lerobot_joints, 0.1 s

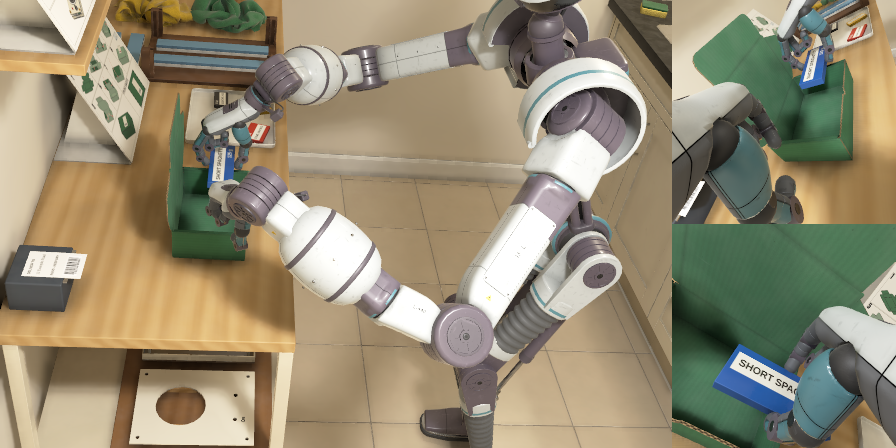R joints 72 33 -53 107 30 -89 54, 758 -84 117, 2 0 -100, 100 -1 2, 35, tips 21 20 152, 22 95 149, 8 56 79. L joints 57 38 -19 99 77 -80 -32, 736 223 153, 8 -15 -99, -48 86 -17, 23, tips 24 -28 133, 25 -89 135, 9 -54 93. Torso joints 496. Base. Camera 722 1582 1246, -12 -78 -61, -99 7 11
{"right_j1.pos": 72.0, "right_j2.pos": 32.6, "right_j3.pos": -52.8, "right_j4.pos": 107.3, "right_j5.pos": 29.5, "right_j6.pos": -89.0, "right_j7.pos": 53.6, "right_grip.pos": 30, "right_thumb_x.pos": 21.3, "right_thumb_y.pos": 19.6, "right_thumb_z.pos": 152.0, "right_index_x.pos": 22.1, "right_index_y.pos": 94.8, "right_index_z.pos": 148.9, "right_middle_x.pos": 8.5, "right_middle_y.pos": 55.6, "right_middle_z.pos": 78.8, "left_j1.pos": 57.3, "left_j2.pos": 38.5, "left_j3.pos": -19.2, "left_j4.pos": 99.0, "left_j5.pos": 76.5, "left_j6.pos": -80.3, "left_j7.pos": -32.0, "left_grip.pos": 20, "left_thumb_x.pos": 24.0, "left_thumb_y.pos": -27.6, "left_thumb_z.pos": 132.8, "left_index_x.pos": 25.0, "left_index_y.pos": -88.6, "left_index_z.pos": 135.0, "left_middle_x.pos": 8.7, "left_middle_y.pos": -54.3, "left_middle_z.pos": 92.8, "t1.pos": 496.1, "forward.pos": 0.0, "left.pos": 0.0, "turn_left.pos": 0.0}

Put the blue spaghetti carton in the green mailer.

{"right_j1.pos": 73.7, "right_j2.pos": 27.4, "right_j3.pos": -55.2, "right_j4.pos": 105.0, "right_j5.pos": 27.1, "right_j6.pos": -90.9, "right_j7.pos": 55.9, "right_grip.pos": 17, "right_thumb_x.pos": 22.2, "right_thumb_y.pos": 23.4, "right_thumb_z.pos": 151.4, "right_index_x.pos": 22.2, "right_index_y.pos": 92.2, "right_index_z.pos": 148.6, "right_middle_x.pos": 8.4, "right_middle_y.pos": 55.6, "right_middle_z.pos": 78.7, "left_j1.pos": 57.3, "left_j2.pos": 38.5, "left_j3.pos": -19.1, "left_j4.pos": 99.0, "left_j5.pos": 76.6, "left_j6.pos": -80.3, "left_j7.pos": -32.0, "left_grip.pos": 20, "left_thumb_x.pos": 24.0, "left_thumb_y.pos": -26.7, "left_thumb_z.pos": 133.4, "left_index_x.pos": 24.5, "left_index_y.pos": -88.8, "left_index_z.pos": 135.0, "left_middle_x.pos": 8.7, "left_middle_y.pos": -54.3, "left_middle_z.pos": 93.2, "t1.pos": 495.6, "forward.pos": 0.0, "left.pos": 0.0, "turn_left.pos": 0.0}
